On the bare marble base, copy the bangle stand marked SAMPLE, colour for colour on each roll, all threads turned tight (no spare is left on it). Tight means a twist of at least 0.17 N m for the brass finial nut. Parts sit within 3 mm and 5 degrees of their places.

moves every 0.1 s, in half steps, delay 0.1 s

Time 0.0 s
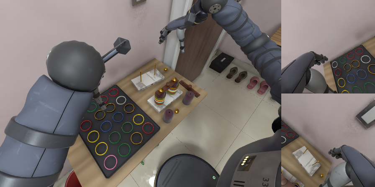C555 R534588378500600500425500566096t515488623i521606624m504606625r487607622l472604602e620583370 L461580304500600500575500434096t515512623i521394624m504394625r487393622l472396602e455560216

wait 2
Ri501500500r500489501l500498501
Ri502500500m501500500r500458494l502476507
Rm502500500r502436467l506446496
Rm502500500r503448447l507438468
Ri501500500r502475456l504461454
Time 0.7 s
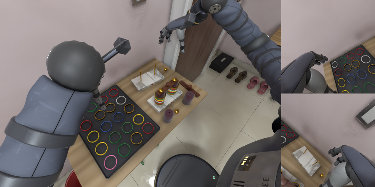C555 R534588378500600500425500566096t515488623i523605624m505606625r488564615l474578609e620583370 L461580304500600500575500434096t515512623i521394624m504394625r487393622l472396602e455560216

Rl502488462
hold
Rr500501495l501501494
Rr500500498l500500498 B500500495
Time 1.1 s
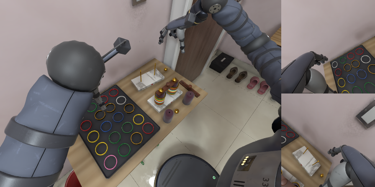C555 R534588378500600500425500566096t515488623i524605624m506606625r490539571l479539562e620583370 L461580304500600500575500434096t515512623i521394624m504394625r487393622l472396602e455560216

Rr500500498 B500500481
R502500501r500500498 L502500501 B500500463
R505500503r500500498 B500500448
R507500504r500501499 L506498506 B500500439
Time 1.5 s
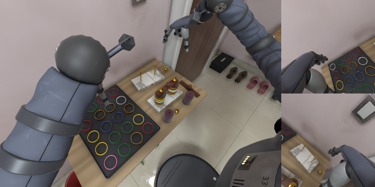C555 R542588380500600500429500570096t515488623i524605624m506606625r490539568l478539560e627583368 L465580311500600500571500430096t515512623i521394624m504394625r487393622l472396602e454560223

Rr500501499 B500500437
B500500442
B500500453
B500500468
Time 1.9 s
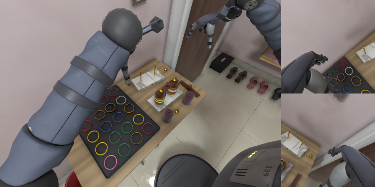C555 R571588386500600500443500582096t515488623i524605624m506606625r490540566l478539560e651583358 L482580332500600500557500418096t515512623i521394624m504394625r487393622l472396602e455560248

R496500499 L497500497 B501500486
R494500498 L495500497 B509500498
B522500501
B533500500
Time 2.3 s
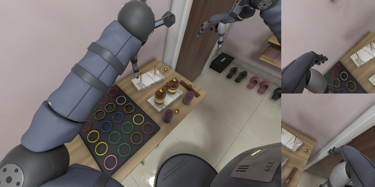C555 R579587387500600500448500585096t515488623i524605624m506606625r490540566l478539560e658583355 L488579339500600500552500415096t515512623i521394624m504394625r487393622l472396602e455560257

L495508511 B535500500
B526500500
B511500503
B502500515
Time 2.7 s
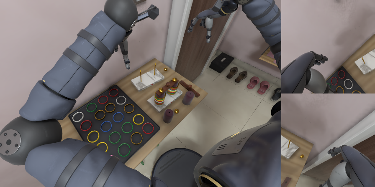C555 R570589401500600499448501585096t515488623i524605624m506606625r490540566l478539560e650583366 L479581352500600499552499415096t515512623i521394624m504394625r487393622l472396602e448560268

B499500532
R501494488 L502494486 B499500545
L491504502 B499500548
B500500539
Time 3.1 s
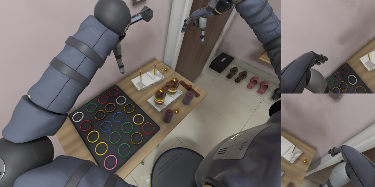C555 R560587397499600501441499581096t515488623i524605624m506606625r490540566l478539560e640583372 L473579341499600501559501419096t515512623i521394624m504394625r487393622l472396602e446560258

B501500521
R510496498
L509494500
hold
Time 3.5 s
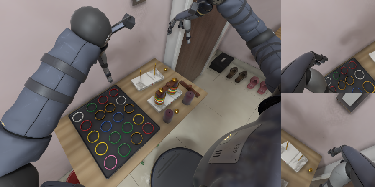C555 R546588397500600500435500576096t515488623i524605624m506606625r490540566l478539560e630583377 L464580334500600500565500424096t515512623i521394624m504394625r487393622l472396602e446560247

hold
hold
R501498498 L501500498
hold
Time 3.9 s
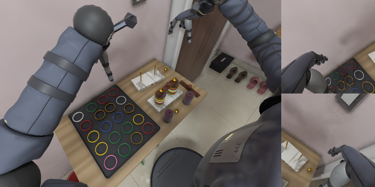C555 R547588397500600500435500576096t515488623i524605624m506606625r490540566l478539560e631583376 L464580334500600500565500424096t515512623i521394624m504394625r487393622l472396602e446560248

hold
hold
hold
R500494500 L500494500
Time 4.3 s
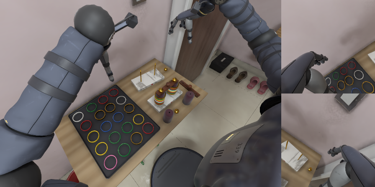C555 R547588397500600500435500576096t515488623i524605624m506606625r490540566l478539560e631583376 L465580334500600500565500424096t515512623i521394624m504394625r487393622l472396602e446560248

R501482498e500482500 L501482498e500482500
R501466498e500466500 L501466498e498466499
R500454500e500454500 L500454500e500454500
R500446500e497452501 L500446500e502452501
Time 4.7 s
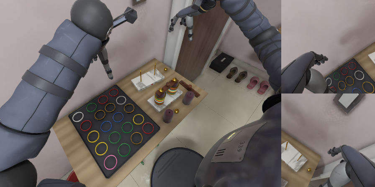C555 R547585397500600500435500576096t515488623i524605624m506606625r490540566l478539560e630580376 L465577334500600500565500424096t515512623i521394624m504394625r487393622l472396602e446556248

R500452500e497456501 L500450500e502456501
R500460500e497462501 L500460500e500462500
R500464500e500464500 L500464500e500464500
R500464500e500464500 L500464500e500464500
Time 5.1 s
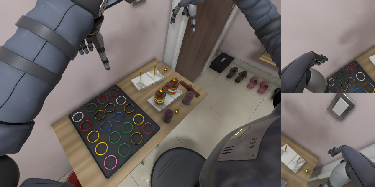C555 R547573397500600500435500576096t515488623i524605624m506606625r490540566l478539560e630570377 L465565334500600500565500424096t515512623i521394624m504394625r487393622l472396602e446547248

R501466498e500466500 L501466498e500466500
R501466498e500466500 L503468499e500466500
R500466500e500466500 L500468500e500466500
R500472500e503468499 L500470500e498468499
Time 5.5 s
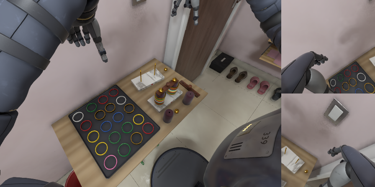C555 R547565397500600500435500576096t515488623i524605624m506606625r490540566l478539560e630562377 L465557334500600500565500424096t515512623i521394624m504394625r487393622l472396602e446539248

R500484500e505476498 L500482500e498476499
hold
R500500500
hold
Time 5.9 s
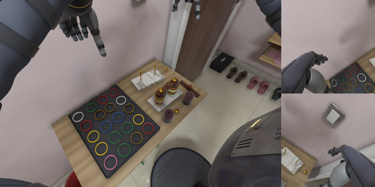C555 R547561397500600500435500576096t515488623i524605624m506606625r490540566l478539560e631557376 L465553334500600500565500424096t515512623i521394624m504394625r487393622l472396602e446534248

hold
hold
hold
Li501500500r500511501l500502501
Li502500500m501500500r500542494l502524507
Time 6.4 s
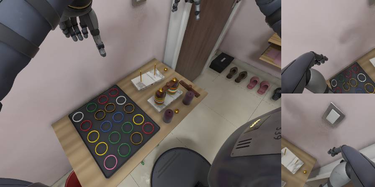C555 R547561397500600500435500576096t515488623i524605624m506606625r490540566l478539560e631557376 L465553334500600500565500424096t515512623i521394624m504394625r487393622l472396602e446534248

Lm502500500r502564467l506554496
Li502500500r503552448l507562468
Lr502524453l504539454
hold
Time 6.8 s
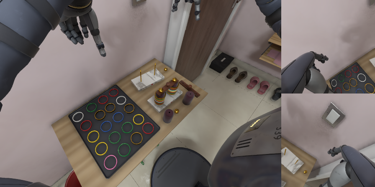C555 R547561397500600500435500576096t515488623i524605624m506606625r490540566l478539560e631557376 L465553334500600500565500424096t515512623i523394624m505394625r488449604l476436606e446534248

Lr500500493l500499484
Lt500499500i500501500m500501500r500500497l501500495
R505508504 L510512498500504500500t500491501i500512501m500509500l501500497
R512520512 L527530494500508500500t500489501i500515501m500512500
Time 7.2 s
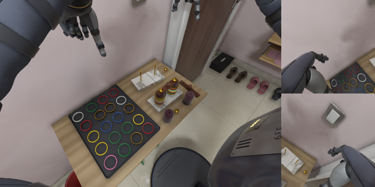C555 R547561397500600500435500576096t515488623i524605624m506606625r490540566l478539560e631557376 L465553334500600500565500424096t515512623i524395624m506394625r490460567l478461562e446534248

R523536523 L543550490500512500500t500485501i500513500m500512500
R532552531 L560568487500516500500t500494500i500505500m500510500l500500499
R535558535 L567576485500520500500t500494500i500503500m500505500
R535558535 L569578486500522500500m500501500
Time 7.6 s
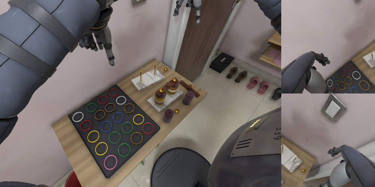C555 R552569401500600500435500576096t515488623i524605624m506606625r490540566l478539560e638560374 L474564332500600500558500419074t515498624i524410625m506408625r490460566l479461560e445540247

R529548530 L570578484500520500500t500492500i500504500m500501500r500500499l500500499e499536506
R519532521 L570580484500520500500t500499500i500501500m500502500r501500500l501500500e501534509
R510518511 L567580485499520497500i500499500r500500501
L567580485499520497500r500500501
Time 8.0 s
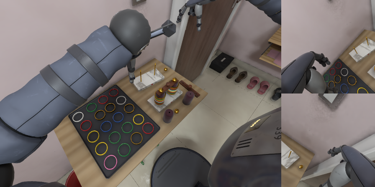C555 R558579408500600500435500576096t515488623i524605624m506606625r490540566l478539560e646561370 L489581329499600500544501410065t515492624i524413625m506410625r490460565l478461559e445548249

L568578484500520500500i500499500
L570578484500520500500
L570578484500522500500
L569580486500522500500e515546522
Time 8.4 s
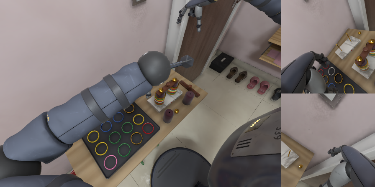C555 R558580408500600500435500576096t515488623i524605624m506606625r490540566l478539560e647561370 L504599326500600500530500405068t515495624i524412625m506412625r490460566l479461560e447558253

R500500500 L569580486500520500500e519546526
L567578485500520500500e524550525
L568578484501520498500e527552523
L565576485501520498500
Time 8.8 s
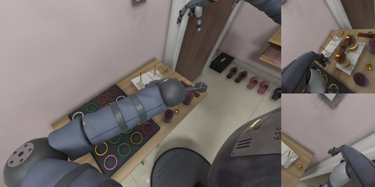C555 R558580408500600500435500576096t515488623i524605624m506606625r490540566l478539560e647561370 L519616323500600500514500401068t515495624i524412625m506412625r490460566l479461560e452569259

L556564487500516500500
L541546491500512500500
L524526495
L508510497500502500500
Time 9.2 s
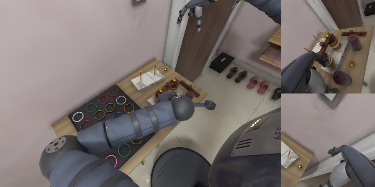C555 R558580408500600500435500576096t515488623i524605624m506606625r490540566l478539560e647561370 L531630320500600500502500400068t515495624i524412625m506412625r490460566l479461560e457579263

hold
hold
L500502500
L499512502
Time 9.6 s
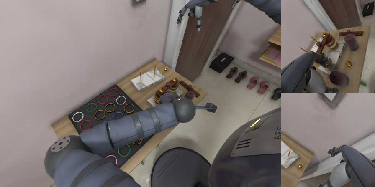C555 R558580408500600500435500576096t515488623i524605624m506606625r490540566l478539560e647561370 L533632320500600500501500400068t515495624i524412625m506412625r490460566l479461560e458580263

L499522502
L499530502
L499534502
L499534502e504514495
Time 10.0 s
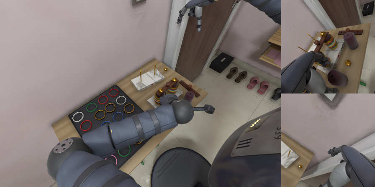C555 R558580408500600500435500576096t515488623i524605624m506606625r490540566l478539560e647561370 L533636320500600500501500400068t515495624i524412625m506412625r490460566l479461560e458582262

L500532500e504512495
L500526500e502510494
L501518498
L501510498
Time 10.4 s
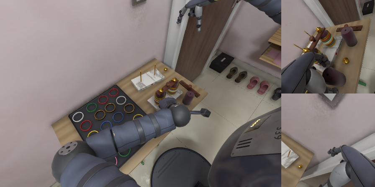C555 R558580408500600500435500576096t515488623i524605624m506606625r490540566l478539560e647561370 L532642320500600500501500400068t515495624i524412625m506412625r490460566l479461560e459585261

hold
hold
hold
Lt500491500i500508500m500508500
Lt500488500i500512500m500512500
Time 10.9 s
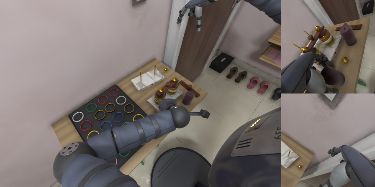C555 R558580408500600500435500576096t515488623i524605624m506606625r490540566l478539560e647561369 L533644320500600500501500400068t515495624i524412625m506412625r490460566l479461560e460586261

Lt500488500i500512500m500512500
Lt500489500i500512500m501512500
Lt500491500i500505500m501505500
Lt500503500m501500500
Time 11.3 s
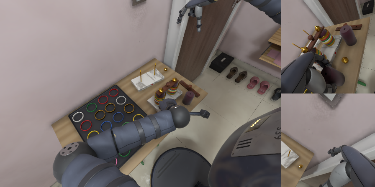C555 R558580408500600500435500576096t515488623i524605624m506606625r490540566l478539560e647561369 L533644320500600500501500400042t515483625i524426626m506425626r490460566l479461560e460586261

Lt500494498i499503499m500503498r500500499l500500499
Lt501485497i499507498m499508497r500500497l500500497
Lt502478495i499509498m499511497
Lt502479496i499509498r500500497
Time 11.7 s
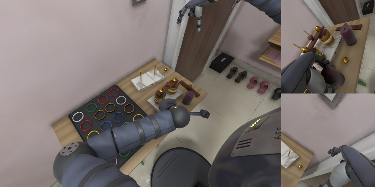C555 R558580408500600500435500576096t515488623i524605624m506606625r490540566l478539560e647561369 L533644320500600500501500400041t515482624i524427625m506426625r490460564l479461558e460586261

L500488500t502478495i499511498m500511497r500500497l501500498
L500464500l501499498
L498442506r500500497l501499498
L498424514r500500497l500500498e491458522
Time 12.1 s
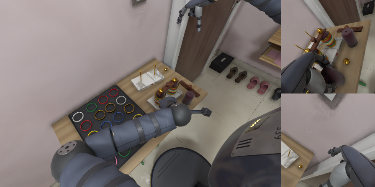C555 R558580408500600500435500576096t515488623i524605624m506606625r490540566l478539560e647561370 L532639320500600500501500400040t515482624i524427625m506426625r490460561l479460555e459584261

L497412523500502500500e490444528
L496402529t501479496r500499497l500500498e493436532
L494400539e496436531
L491406551500502500500e504436532
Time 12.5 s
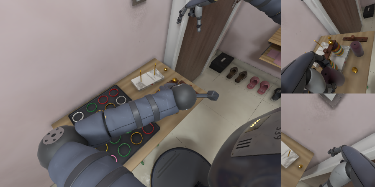C555 R558580408500600500435500576096t515488623i524605624m506606625r490540566l478539560e647561370 L532619326500600500500500400040t515482624i524428625m506426625r490460558l479460553e457573267

L490424570i499510498r499499499l500499499
L486444588500504500500
L483466600500504500500
L483486606r500499499l500499499
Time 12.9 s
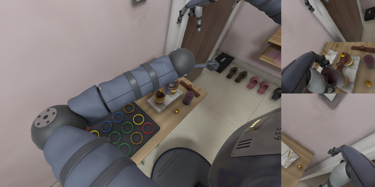C555 R558580408500600500435500576096t515488623i524605624m506606625r490540566l478539560e647561370 L529604343500600500498500400040t515482624i524428625m506426625r490459557l478459552e459562274

L482502608503504499500
L480510607
L481516605502504501500e543496542
L483518606
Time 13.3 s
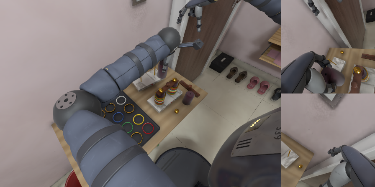C555 R558580408500600500435500576096t515488623i524605624m506606625r490540566l478539560e647561370 L525604363500600500496500400040t515482624i524428625m506426625r490458556l478458551e466561282

L483518606502502501500
L483518606502504501500
L483516591
L487512566
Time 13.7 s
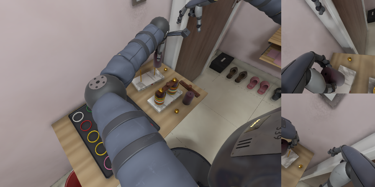C555 R558580408500600500435500576096t515488623i524605624m506606625r490540566l478539560e647561370 L521608389500600499493499400040t515482624i524428625m506426625r490458556l478458551e480561293

L492508538502500501500
L497504516
hold
L498500499502500501500
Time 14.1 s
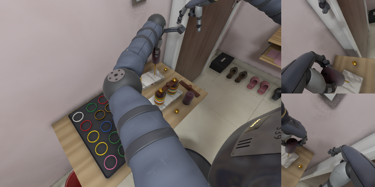C555 R558580408500600500435500576096t515488623i524605624m506606625r490540566l478539560e647561370 L520609397500600499492499400040t515482624i524428625m506426625r490458556l478458551e489561298

Lt502478495r500499500
L498508499
L500518500501500498500
L499524502
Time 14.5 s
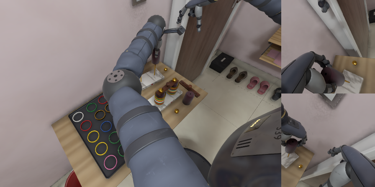C555 R558580408500600500435500576096t515488623i524605624m506606625r490540566l478539560e647561370 L520611397500600500492500400040t515482624i524428625m506426625r490457556l478458551e489561298

L500526500
L501534498
L500548500
L500560500e512526498
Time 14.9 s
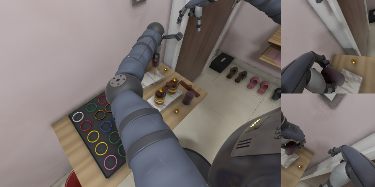C555 R558580408500600500435500576096t515488623i524605624m506606625r490540566l478539560e647561370 L520618397501600500492500400040t515482624i524428625m506426625r490457556l478458551e489565297

L500568500e516526503
L500568500
L501562498
L501548498
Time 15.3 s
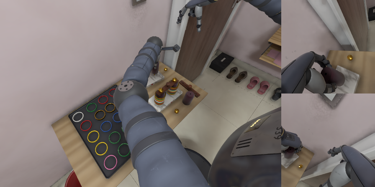C555 R558580408500600500435500576096t515488623i524605624m506606625r490540566l478539560e647561370 L520633397501600500492500400040t515482624i524428625m506426625r490457556l478458551e493571297

L500532500
L500518500
hold
hold
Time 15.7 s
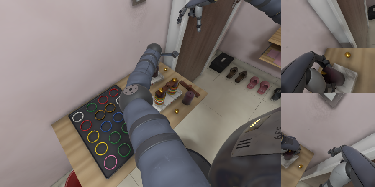C555 R558580408500600500435500576096t515488623i524605624m506606625r490540566l478539560e647561370 L520639397501600500492500400040t515482624i524428625m506426625r490457556l478458551e496575297

hold
Lt502484497i499508499m499508498
Lt501494500i500503500m500503500
Lt500501500i500499500m500499500
Lt500502500i500498500m500498500
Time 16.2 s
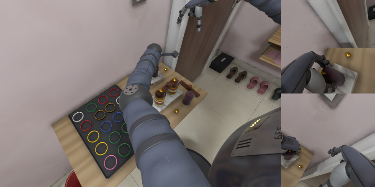C555 R558580408500600500435500576096t515488623i524605624m506606625r490540566l478539560e647561370 L520639397501600500492500400040t516482624i524427625m506426625r490457556l478458551e496575297

Lt500503500i500497500m500497500
Lt500504500i500496500m500496500
Lt500511500i500488500m500489500r500501502l501502502
Li500488500m500489500r500502506l500501503
Lr500501505l501502506
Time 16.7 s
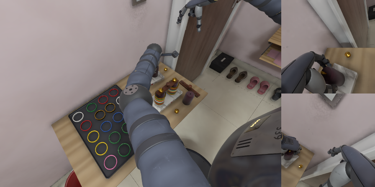C555 R558580408500600500435500576096t515488623i524605624m506606625r490540566l478539560e647561370 L520639397501600500492500400052t515488625i524421626m506420625r490457556l478459551e496575297

Lr500501503
L500496500i499499500r500500502l500501502
L500472500r500500502l500500502
L502446496r500500502
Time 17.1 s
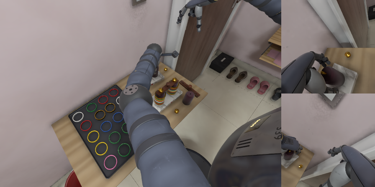C555 R558580408500600500435500576096t515488623i524605624m506606625r490540566l478539560e647561370 L520639397501600500492500400068t515495624i524412626m506412625r490459562l479461557e496575297

L515428480r500500502
L534422462500498500500r500500502l500500502e452462490
L551434441r500500502
L564452427498496499500
